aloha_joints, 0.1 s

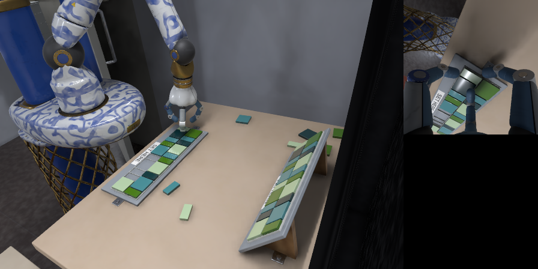R joints -51 35 -26 129 34 32 -4, 331 159 30, -15 -2 -99, 99 2 -15, 46, tips 0 -31 134, 27 15 135, -27 16 135. Torso joints 595. Base. Camera 865 -470 523, -50 67 -55, 84 53 -12
[-0.887, 0.607, -0.450, 2.251, 0.594, 0.560, -0.077, 0.32, 0.000, -0.031, 0.134, 0.027, 0.015, 0.135, -0.027, 0.016, 0.135, 0.595, 0.000, 0.000, 0.000]

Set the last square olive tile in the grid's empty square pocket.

[-0.926, 0.637, -0.489, 2.135, 0.583, 0.646, -0.070, 0.51, 0.000, -0.048, 0.146, 0.040, 0.023, 0.146, -0.040, 0.023, 0.146, 0.596, 0.000, 0.000, 0.000]
